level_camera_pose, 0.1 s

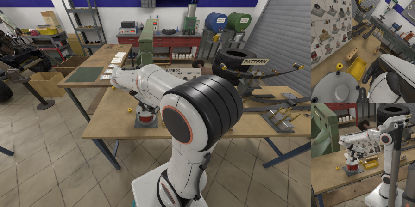R -29 511 472, 0 100 0, 100 0 5, 3, tips 23 48 154, 25 85 156, 9 62 102, -14 57 91, -31 56 81. Base. Camera 650, 0 68 73, 100 0 0
R493628368500600500600500505003t500500500i500500500m500500500r500500500l500500500 B500500500

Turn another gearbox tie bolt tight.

R489626368500600501600500492004t501499501m500500503r500500501l500500502
